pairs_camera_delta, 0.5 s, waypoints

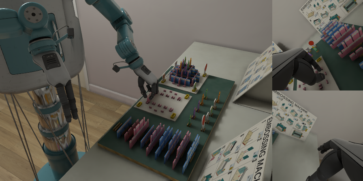R -183 34 634, 3 83 56, 48 49 -73, 96, tips 15 -12 123, 21 106 124, 4 106 125. L 51 24 1030, 3 83 56, -89 -24 39, 1, tips 15 -35 124, 16 -59 126, 6 -44 74. Base. Camera 710, -3 -82 -56

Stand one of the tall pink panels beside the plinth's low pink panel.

R: position x=+0 y=+0 z=+0 | L: position x=-31 y=+64 z=-102 rotation rx=+0.3 ry=+2.2 rz=+1.8 grip=+1 thumb thumb_x=+0 thumb_y=+0 thumb_z=+0 index index_x=+0 index_y=+0 index_z=+0 middle middle_x=+0 middle_y=+0 middle_z=+0 | base forward=+0 left=+0 turn_left=+0.0
